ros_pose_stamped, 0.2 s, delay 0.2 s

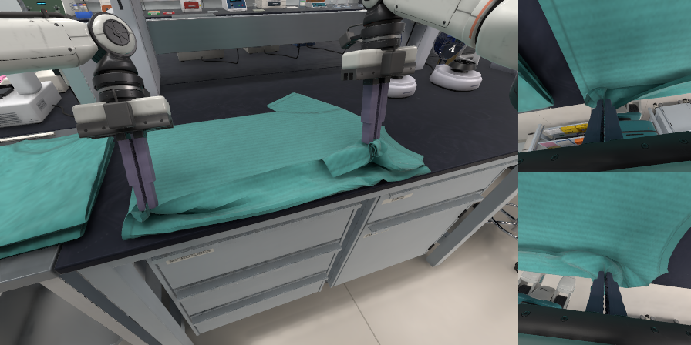R 552 -262 932, -32 -8 -95, 24 -97 0, 4. L 419 173 901, -55 -13 -83, 24 -97 0, 4. Base. Head -3 41. Camera 154 -4 1191, 75 -4 -66, -5 -100 0
right_pose: {position: {x: 0.5523, y: -0.2618, z: 0.9322}, orientation: {x: 0.979, y: 0.120, z: -0.163, w: 0.018}}
right_gripper: {position: 0.0045}
left_pose: {position: {x: 0.4189, y: 0.1729, z: 0.9009}, orientation: {x: 0.949, y: 0.114, z: -0.292, w: 0.036}}
left_gripper: {position: 0.0036}
base: {forward: 0.0000, left: 0.0000, turn_left: 0.000}
head: {pan: -0.049, tilt: 0.719}

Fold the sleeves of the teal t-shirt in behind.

right_pose: {position: {x: 0.5809, y: -0.2549, z: 0.8976}, orientation: {x: 0.985, y: 0.121, z: -0.119, w: 0.014}}
right_gripper: {position: 0.0042}
left_pose: {position: {x: 0.4350, y: 0.1764, z: 0.8865}, orientation: {x: 0.940, y: 0.114, z: -0.318, w: 0.036}}
head: {pan: -0.048, tilt: 0.718}
